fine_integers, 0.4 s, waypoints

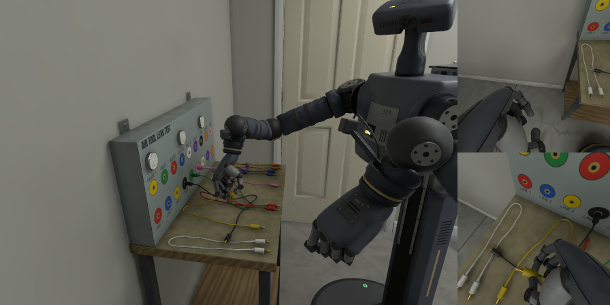R 569 -14 938, -34 51 -79, 84 -21 -50, 2, tips 18 35 106, 20 57 108, 6 46 62, -10 43 55, -22 42 50. L 451 361 1040, -22 -39 -89, -94 -17 31, 11, tips 17 -28 106, 18 -65 108, 7 -43 75, -10 -40 66, -22 -39 60. Base. Camera 683 734 1369, -13 -93 -35, -99 15 -5
56873,-1388,93839,-20435,-14111,-145,174,1811,3473,10562,1985,5721,10762,645,4573,6196,-1014,4338,5507,-2188,4205,5035,45131,36131,103958,21075,-16547,944,1083,1747,-2849,10641,1755,-6544,10769,671,-4320,7487,-998,-4015,6640,-2151,-3907,5962,0,0,0

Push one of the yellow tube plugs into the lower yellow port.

60061,-2194,93807,-22297,-7259,-1781,0,1980,4535,10026,2074,4701,10201,648,4552,6155,-1021,4312,5473,-2118,4123,5114,45136,36139,103949,21074,-16546,942,1108,1744,-2758,10678,1709,-6601,10736,671,-4322,7487,-1002,-4018,6691,-2131,-3910,5941,13,0,2
